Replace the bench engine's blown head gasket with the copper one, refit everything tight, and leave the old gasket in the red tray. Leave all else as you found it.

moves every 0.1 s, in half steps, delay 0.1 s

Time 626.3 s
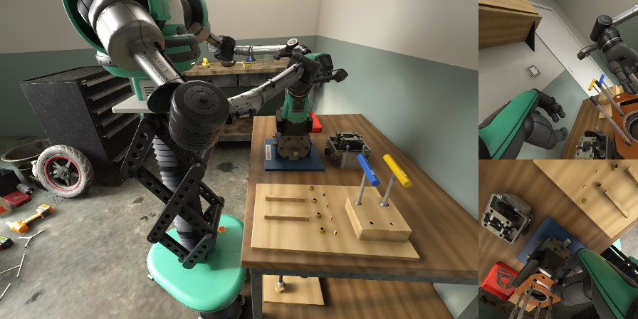C531 R547568438507535593496594465000t513538624i523552626m505552625r490543556l478542551e482535343 L576551466528580447467560573016t515468625i524437626m506437625r490460566l479461559e483526549

R500496498468500503500t500498499i500502499m499502499
R502496496464500503500t501494500i500508499m500507500r500498503l501498502
R500498496464500503500i500508500m502506501r500499503l500499503
R499502494468500503500t501497501i501505501r500498506l501498505
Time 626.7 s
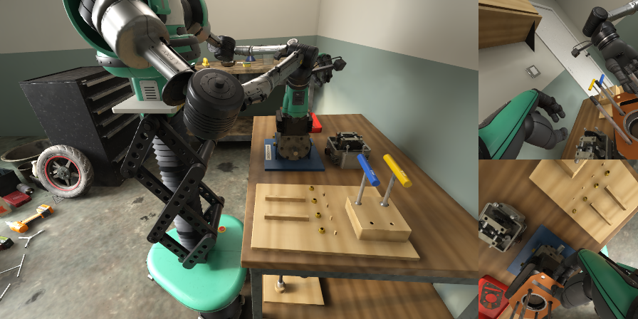C531 R547568437506554584495584446005t514535623i523556625m504556625r490543557l478541551e489531347 L576551466528580447467560573016t515468625i524437626m506437625r490460566l479461559e483526549

R499506492474500502500m502502500r500499504l500500504
R499504490482500502500r500500504l500500502
R499504488490500501500r500500502l500500502
R498496482r500500502
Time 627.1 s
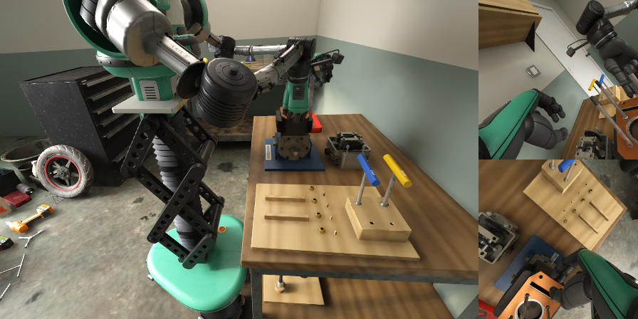C531 R547570435505569572493573432013t515532624i524561626m506561625r490541563l478540556e494528351 L576551466528580447467560573016t515468625i524437626m506437625r490460566l479461559e483526549

R498488476r500500502
R497474472r500500502l501500501
R496466474r500499501
R497474484r500499501l500500501
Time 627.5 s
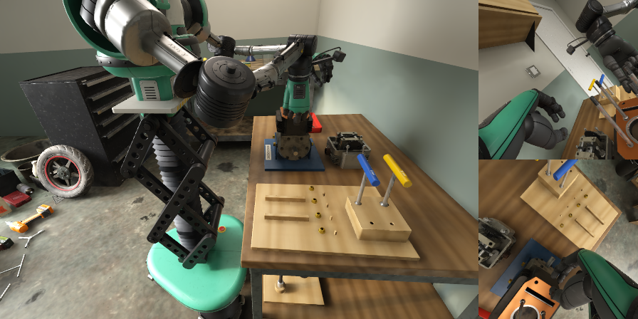C531 R546567430506570571493572431013t515532624i524561626m506561625r490541565l479540558e493527347 L576551466528580447467560573016t515468625i524437626m506437625r490460566l479461559e483526549

hold
Rl500499501
hold
hold
Lt500502500i500498500m500501500
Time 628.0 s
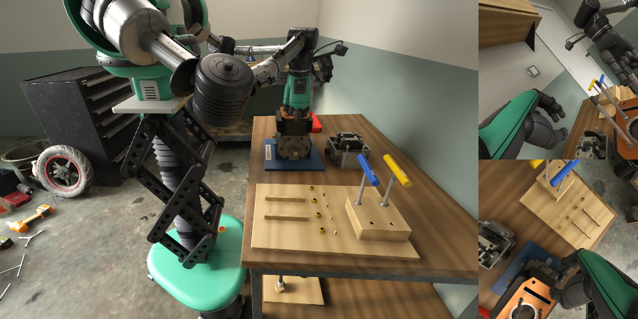C531 R546565429505570571493572431013t515532624i524561626m506561625r490540566l478539560e493526347 L576551466528580447467560573016t515469625i524437626m506437625r490460566l479461559e483526549

Lt500510502i499487503m499507496
Lt500525502i498472502m499518477
Lt500536499i495465499m500517461
Lt500532496i492472495m501510462
Lt500520496m501501475
